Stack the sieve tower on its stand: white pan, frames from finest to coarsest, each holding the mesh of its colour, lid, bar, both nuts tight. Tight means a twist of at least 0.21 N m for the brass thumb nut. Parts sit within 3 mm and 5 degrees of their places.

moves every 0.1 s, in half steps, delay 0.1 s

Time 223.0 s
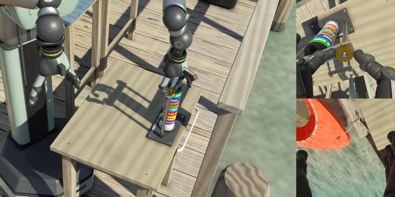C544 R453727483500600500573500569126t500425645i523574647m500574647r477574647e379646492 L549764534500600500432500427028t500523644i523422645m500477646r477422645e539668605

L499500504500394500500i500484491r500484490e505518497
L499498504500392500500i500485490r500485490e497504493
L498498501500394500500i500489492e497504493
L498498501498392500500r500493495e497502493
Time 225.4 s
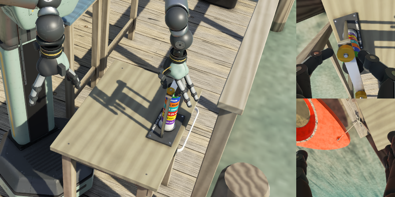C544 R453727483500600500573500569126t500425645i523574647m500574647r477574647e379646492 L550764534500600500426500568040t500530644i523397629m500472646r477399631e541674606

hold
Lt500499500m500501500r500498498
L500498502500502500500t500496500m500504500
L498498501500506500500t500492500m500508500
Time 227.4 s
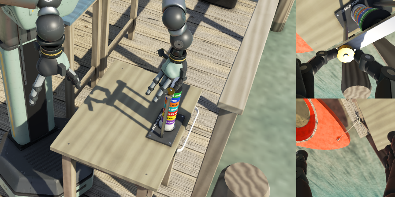C544 R453727483500600500573500569126t500425645i523574647m500574647r477574647e379646492 L549764534500600500590500544023t500522644i523414642m500481646r477414642e538666605

L498498500500606500500i500503501
L498498500500606500500i500505502e499504496
L498498500500606500500e501508496
L498498500500606500500i500504502
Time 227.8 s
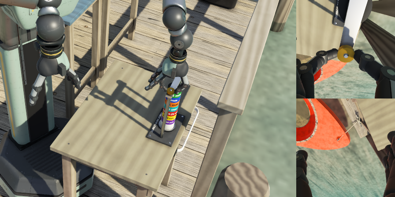C544 R453727483500600500573500569126t500425645i523574647m500574647r477574647e379646492 L549764535500600500594500467023t500522644i523418643m500481646r477414642e538666605

L496498499500604500500e499504496
L496498499500606500500
L496498499500606500500e499506496
L496498499500606500500e503512497
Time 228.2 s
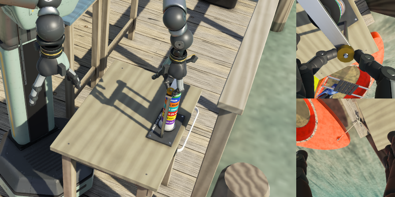C544 R453727483500600500573500569126t500425645i523574647m500574647r477574647e379646492 L550764535500600500551500414023t500521644i523422645m500481646r477414642e538666605

L496498501500604500500
L494498501500606500500e499502496
L494498501500608500500
L496498501500604500500e499504496
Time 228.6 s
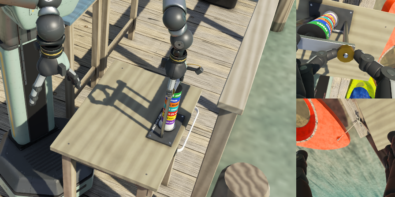C544 R453727483500600500573500569126t500425645i523574647m500574647r477574647e379646492 L550764534500600500463500407023t500521644i523422645m500481646r477414642e538666605

L496498501500604500500
L496498501500606500500
L496498501500604500500
L495498503500600500500
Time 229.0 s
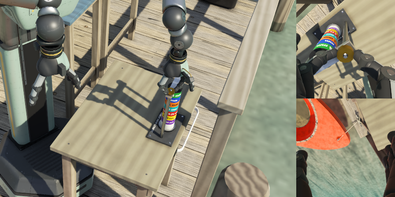C544 R453727483500600500573500569126t500425645i523574647m500574647r477574647e379646492 L550764534500600500408500462023t500521644i523422645m500480646r477414642e537664604

L495498503500560500500
L498498501500520500500
hold
L497498503
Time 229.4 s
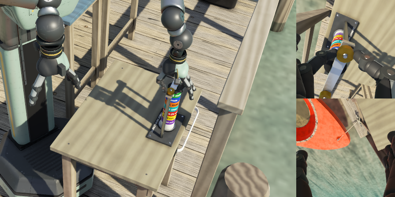C544 R453727483500600500573500569126t500425645i523574647m500574647r477574647e379646492 L549765534500600500400500509023t500521644i523422645m500480646r477414642e535661604

L497498503500500500500t500494498m500511496r500498499
L498498501500502500500t500498499m500504499r500499500
L498498501500498500500t500501500m500500501
L497498503500460500500m500499500r500501500
L499498504500416500500t500501500
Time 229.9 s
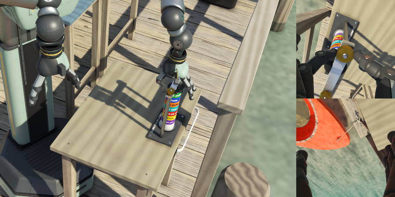C544 R453727483500600500573500569126t500425645i523574647m500574647r477574647e379646492 L549764534500600500400500509025t500521644i523422645m500479647r477414642e535661603

L499500504500396500500t500502500m500500499
L500500502498394500500t500504500i500498499m500498499r500496497
L500500502498392500500t500507500i500491495m500495499r500494496
L499498504500394500500i500486492m500495500r500488492
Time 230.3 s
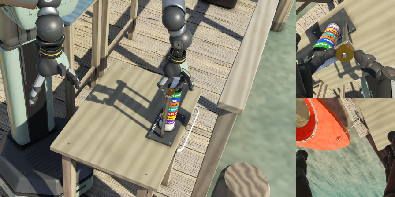C544 R453727483500600500573500569126t500425645i523574647m500574647r477574647e379646492 L549765534500600500419500441029t500523644i523422645m500476646r477419645e538666605

L497498503500394500500t500504501i500486492r500482488
L497498503500394500500i500488492m500499501r500485489
L499500504500392500500i500490493r500490493e501510496
L500500502498394500500i500492493
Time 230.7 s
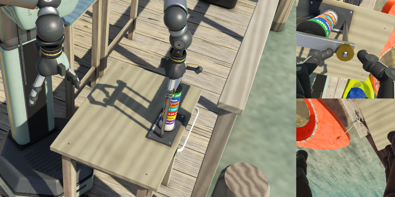C544 R453727483500600500573500569126t500425645i523574647m500574647r477574647e379646492 L549764534500600500477500403039t500529645i523408637m500472646r477409638e541672606

L500498502498394500500i500494495e497498495
L500498502500392500500r500495495
L498496501500392500500r500495495e496500491
L497500503500394500500e497498495
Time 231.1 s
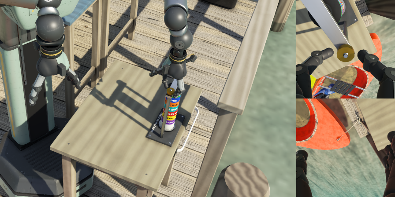C544 R453727483500600500573500569126t500425645i523574647m500574647r477574647e379646492 L549764534500600500563500422039t500529645i523398629m500472647r477402633e541672606

L500498502498394500500e497496495
L500500502498394500500e499504496
L499498504500394500500e497504493
L499498504500392500500e499508494
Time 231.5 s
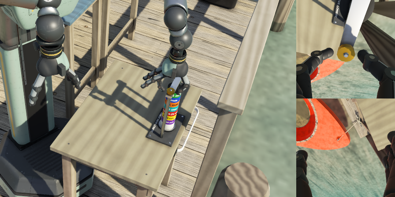C544 R453727483500600500573500569126t500425645i523574647m500574647r477574647e379646492 L549764534500600500600500491039t500529645i523397629m500472647r477398629e541671606

L500498502498394500500e499502496
L500500502498394500500e499502496
L498498501500394502500e497502493
L497498503500394502500e499506494
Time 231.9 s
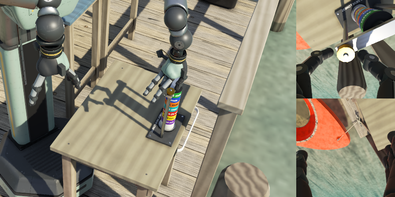C544 R453727483500600500573500569126t500425645i523574647m500574647r477574647e379646492 L550765534501600500574500567039t500529645i523397629m500472647r477398629e541672606

L499498504500392500500e497502495
L500498502498394500500e497498495
L498498501498396500500e499502496
L499498504500394500500e497502493
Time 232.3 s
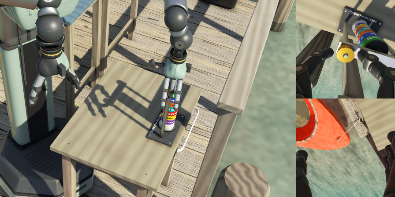C544 R453727483500600500573500569126t500425645i523574647m500574647r477574647e379646492 L549765534500600500513500599039t500529645i523397629m500472647r477398629e541671606

L499500504500396500500e497504493
L500498502500400500500
L498498501500438500500
hold
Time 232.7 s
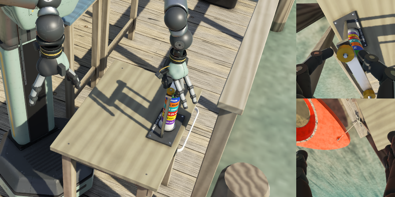C544 R453727483500600500573500569126t500425645i523574647m500574647r477574647e379646492 L549764534500600500431500572039t500529645i523397629m500472647r477398629e541673606

hold
hold
hold
L499500504500502500500t500498500m500502500
L499500504500506500500t500494500m500506500
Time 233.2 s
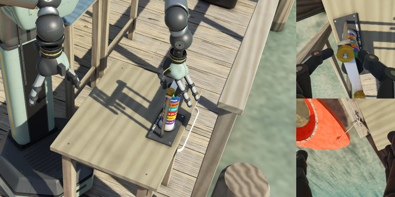C544 R453727483500600500573500569126t500425645i523574647m500574647r477574647e379646492 L549764534500600500425500566039t500529645i523397629m500472647r477398629e541673606

Lt500491500m500509500
Lt500495500m500505500
Lt500495500m500505500
L498498501498508500500t500498499m500504499
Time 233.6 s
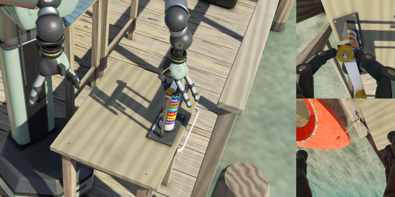C544 R453727483500600500573500569126t500425645i523574647m500574647r477574647e379646492 L549765534500600500427500568026t500523645i523397629m500479647r477398629e541673606

L498498501500544500500t500494498i500503503m500510497r500502502
L500498502500584500500t500491496i500506505m500515494r500504504e488480489
L498496501500600500500t500490497i500506505m500517494r500506505
L498496501500606500500t500489496i500506505r500506505
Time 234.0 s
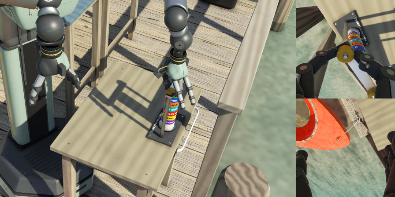C544 R453727483500600500573500569126t500425645i523574647m500574647r477574647e379646492 L549765534500600500452500588023t500521645i523400631m500481646r477399630e540671606

L498496501500604500500i500506505r500506505
L498496501500606500500i500506505r500507505
L500496502500606500500i500506505r500507505
L498496501500604500500r500507504e497502493
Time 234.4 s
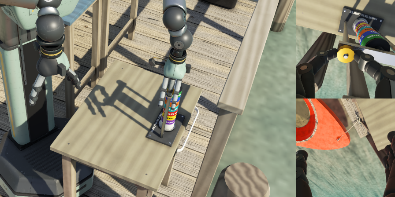C544 R453727483500600500573500569126t500425645i523574647m500574647r477574647e379646492 L549765534500600500521500598022t500521645i523406636m500481646r477405636e538667605

L498496501500604500500r500507504
L500498502500606500500r500507504e499506494
L498496500500606498500r500507504e501508496
L498496500500604500500r500506503
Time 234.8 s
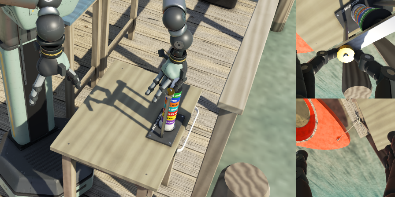C544 R453727483500600500573500569126t500425645i523574647m500574647r477574647e379646492 L549765534500600500585500553022t500521645i523412641m500481646r477414641e538666605

L498498500500604500500e499504496
L498496500500606500500i500499499r500503501
L498496500500608500500e499506494
L498496500500604498500
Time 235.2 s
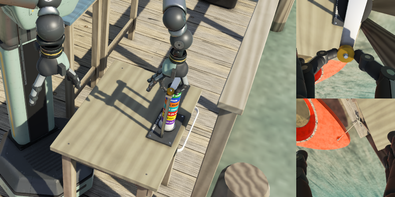C544 R453727483500600500573500569126t500425645i523574647m500574647r477574647e379646492 L549765534500600500594501466022t500521645i523413641m500481646r477421644e538666605

L498498501500604500500e497500495
L496496501500606500500e501506496
L496496499500606500500
L496498501500606500500e499504496
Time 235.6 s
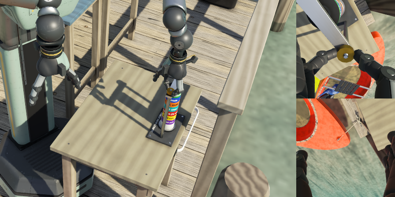C544 R453727483500600500573500569126t500425645i523574647m500574647r477574647e379646492 L550765534500600500550500413022t500521644i523416643m500481647r477422645e538666605

L496496501500608500500e501508496
L496496501500606500500e501506496
L496498501500606500500e499504496
L496498501500606500500e497502495
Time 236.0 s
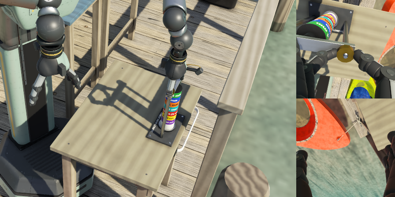C544 R453727483500600500573500569126t500425645i523574647m500574647r477574647e379646492 L550765534500600500462500407022t500521644i523416643m500481647r477422645e538666605

L496496501500606500500e499506496
L496496501500606500500
L498498501500604500500
L498496501500600500500
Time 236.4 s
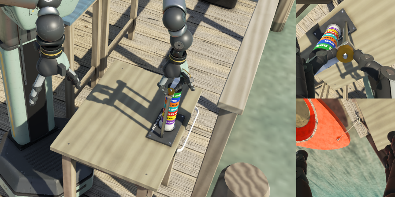C544 R453727483500600500573500569126t500425645i523574647m500574647r477574647e379646492 L550765534500600500407500462022t500521644i523416643m500480647r477422645e538666605

L498496501500562500500
hold
hold
hold
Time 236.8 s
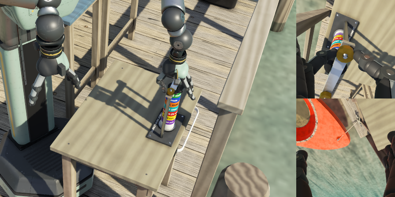C544 R453727483500600500573500569126t500425645i523574647m500574647r477574647e379646492 L549765534500600500400500509022t500521644i523416643m500480647r477422645e536663604

L498496501500502500500t500493498i500496498m500513496
L498496501500498500500t500498500i500499499m500504499
L498496501500462500500t500501500i500501500m500499500
L497498503498420500500
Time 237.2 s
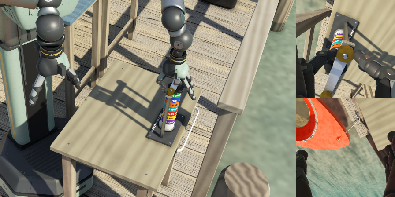C544 R453727483500600500573500569126t500425645i523574647m500574647r477574647e379646492 L549765534500600500400500509023t500521645i523414642m500480647r477422645e536663604

L499500504500402500500
L499500504500398502500t500501500i500499500m500500499
L499500504500398500500t500503500i500496498m500498499r500496498
L499500504500400500500t500507500i500492495m500494499r500489494
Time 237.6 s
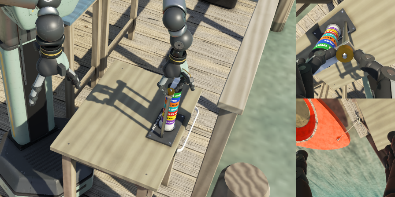C544 R453727483500600500573500569126t500425645i523574647m500574647r477574647e379646492 L549765534500600500417500444027t500522645i523416643m500477647r477422645e539668605

L497498503500400500500i500492495r500486492
L499498504500398500500i500488491m500497500r500486492e501508496
L499498504500396500500i500491493r500489493
L498498501500398500500i500493495r500490493e497500493
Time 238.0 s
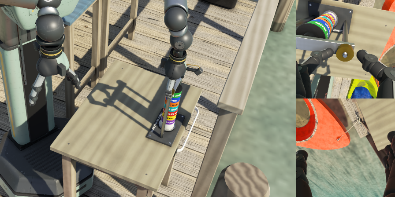C544 R453727483500600500573500569126t500425645i523574647m500574647r477574647e379646492 L549765534500600500480500402038t500528645i523407637m500472646r477408637e541672606

L500500502500398500500t500501500i500495495
L500498502498398500500r500496496e497498495
L499500504498400500500i500496496r500498498
L500496502500398500500i500496496r500497497e496498493
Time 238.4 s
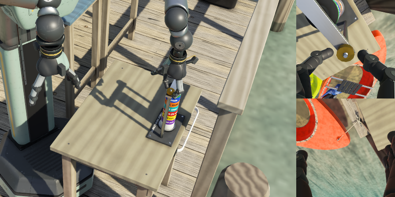C544 R453727483500600500573500569126t500425645i523574647m500574647r477574647e379646492 L549765534500600500555500416039t500529645i523402633m500472646r477400631e541672606

L499498504500398500500i500496496
L498498501500398500500e496498493
L497500503500398500500
L500496502500398500500e496498493
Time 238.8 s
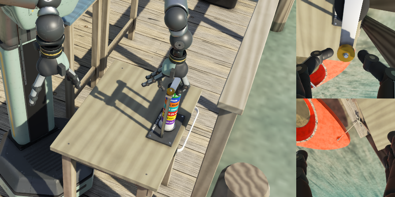C544 R453727483500600500573500569126t500425645i523574647m500574647r477574647e379646492 L549765534500600500598500478040t500530645i523402633m500472646r477401632e541672606

L499500504500400500500i500496496
L500498502498398500500e497500493
L499500504498396500500
L500496502500398500500e497500495
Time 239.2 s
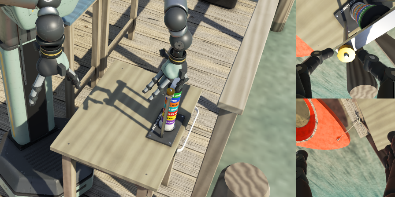C544 R453727483500600500573500569126t500425645i523574647m500574647r477574647e379646492 L549765534500600500584500554040t500530645i523402633m500472646r477401632e541672606

L499500504500398502500i500496496e497502493
L498498501500398500500e496498493
L497498503500396500500
L500498502498398500500e497498495
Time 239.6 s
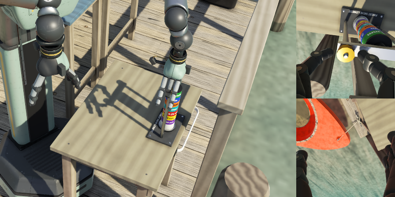C544 R453727483500600500573500569126t500425645i523574647m500574647r477574647e379646492 L549765534500600500522500597040t500530645i523402634m500472646r477400632e541672605

L499500504498400500500
L500496502500404500500i500496496e499508494
L499500504500440500500
hold
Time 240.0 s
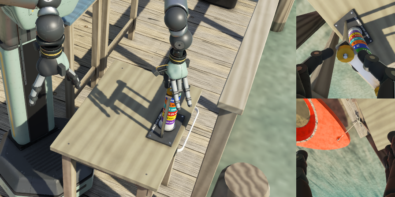C544 R453727483500600500573500569126t500425645i523574647m500574647r477574647e379646492 L549765534500600500449500586040t500530645i523403634m500472646r477400632e541672606

L498498501500498500500
Li500496497
hold
Lt500499500i500495495m500501500r500497497
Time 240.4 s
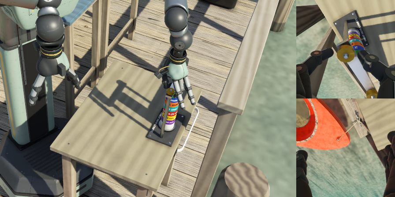C544 R453727483500600500573500569126t500425645i523574647m500574647r477574647e379646492 L549765534500600500442500581040t500530645i523403634m500472646r477400632e541673606

L497498503500502500500t500495500m500505500
L497498503500506500500t500492500m500508500
Lt500489500m500510500
Lt500497500m500501500
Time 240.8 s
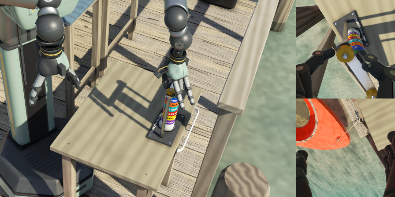C544 R453727483500600500573500569126t500425645i523574647m500574647r477574647e379646492 L549765534500600500444500583032t500526645i523402633m500476646r477401632e541673606

L500498502500502500500t500496498i500497497m500508497r500498498
L500498502500512500500t500489495i500499500m500521491r500501500
L500498502500548500500t500481491i500502502m500531485r500503502e493488496
L498498501500584500500t500481492i500505504r500504503
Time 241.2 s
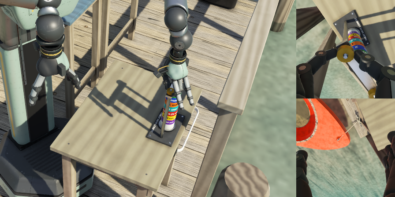C544 R453727483500600500573500569126t500425645i523574647m500574647r477574647e379646492 L549765534500600500447500585023t500522644i523402634m500480646r477403634e541672605

L497496503500600500500t500480492i500506505m500530486r500503502e488478491
L500496502500604500500i500506504r500502501
L500498502500604500500i500504503r500501500
L500496502500604500500i500504502r500499499e493494494
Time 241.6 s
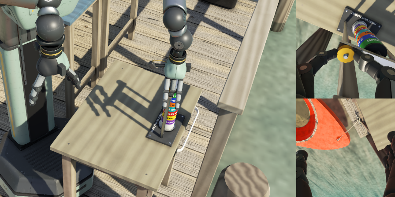C544 R453727483500600500573500569126t500425645i523574647m500574647r477574647e379646492 L549765534500600500515500599022t500521644i523408638m500481645r477412640e539668605

L500496502500604500500i500504503e499506496
L500496502500602500500
L500498502500604500500i500503502e497502493
L498496501500606500500i500499499r500496497
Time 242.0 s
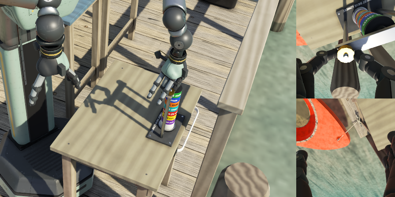C544 R453727483500600500573500569126t500425645i523574647m500574647r477574647e379646492 L549765534500600500580500560022t500521644i523412641m500481645r477415643e538666605

L498496500500604500500e499504494
L498498500500602498500i500500499e501510494
L498498500500604498500i500503502
L498496500500606500500i500505503e497500495
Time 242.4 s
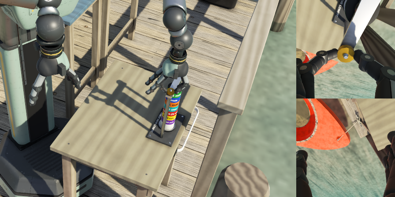C544 R453727483500600500573500569126t500425645i523574647m500574647r477574647e379646492 L549765535500600500599500485022t500521644i523413641m500481645r477416643e538667605

L498496500500604500500
L498498500500602500500e499506494
L496496499500604500500e501508496
L496496501500602500500e501506496
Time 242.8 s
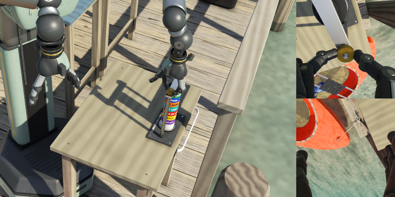C544 R453727483500600500573500569126t500425645i523574647m500574647r477574647e379646492 L550765534500600500558500419022t500521644i523417643m500481646r477416643e538666605

L496498501500604500500e499504496
L496498501500604500500e497502495
L496496501500604500500e497502495
L496496501500604500500
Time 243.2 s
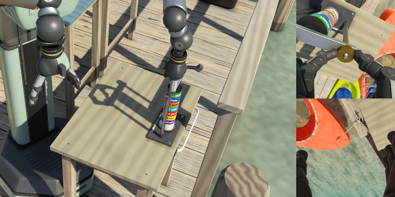C544 R453727483500600500573500569126t500425645i523574647m500574647r477574647e379646492 L550765534500600500484500401022t500521644i523417643m500481646r477416643e538667605

L496498501500604500500e499502496
L496496501500598500500
L496496501500562500500
L495498503
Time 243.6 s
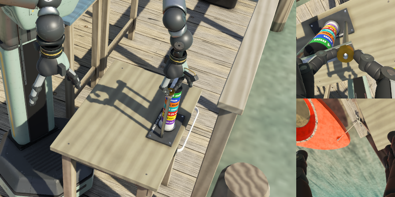C544 R453727483500600500573500569126t500425645i523574647m500574647r477574647e379646492 L550765534500600500421500439023t500521644i523417643m500480646r477416643e538666604

L492498506500504500500
hold
L494498509500506502500
L494498509500530502500
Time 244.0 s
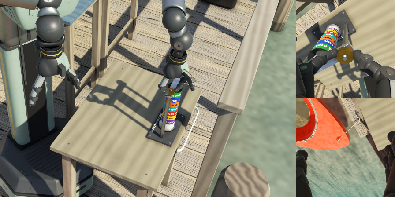C544 R453727483500600500573500569126t500425645i523574647m500574647r477574647e379646492 L550765533501600500415501448021t500520644i523417643m500481646r477416643e537665604

L494498509502550500500
L494498509502536500500
hold
L495498513500504502500
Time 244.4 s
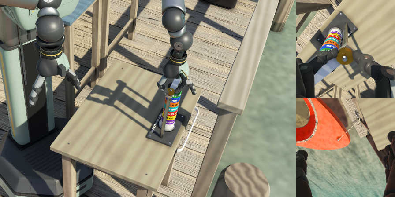C544 R453727482500600500573500569126t500425645i523574647m500574647r477574647e378646492 L550765533500600500405500470021t500520644i523417643m500481646r477416643e536664604

hold
hold
L493498511502504500500t500485494m500523490r500496497
L495498511502506500500t500495498m500508497r500499499
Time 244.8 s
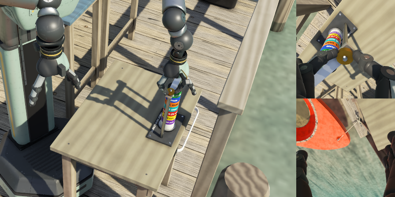C544 R453727482500600500573500569126t500425645i523574647m500574647r477574647e378646492 L550765533500600499404500471021t500520644i523417643m500481646r477416643e536664604

Lt500501500m500501500r500499500
Lm500501500
Lt500501500m500501500
L499500506500492500500t500501500m500500499
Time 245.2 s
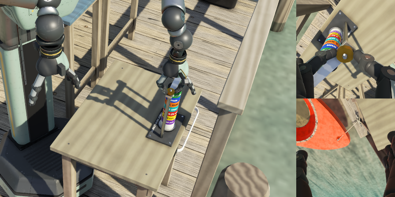C544 R453727483500600500573500569126t500425645i523574647m500574647r477574647e379646492 L549765534500600500403500474025t500522644i523417643m500479647r477417644e536663604

L499500504500458500500t500503500i500496498m500497499r500496498
L500500502500422500500t500508500i500491494m500493499r500492495
L499500504500404500500i500487491m500493500r500491494
L499500504500408500500t500505501i500487491m500496501r500488491
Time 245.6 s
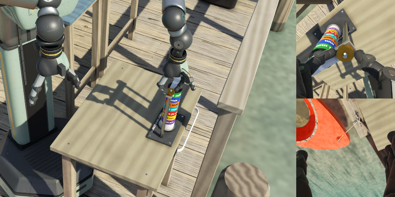C544 R453727483500600500573500569126t500425645i523574647m500574647r477574647e379646492 L549765534500600500416500446031t500525644i523413641m500476646r477413641e537665605

L500498502500444500500i500490492r500491493
L500498502500482500500i500493495r500496496
Lr500496497
L497498503500500500500i500498498
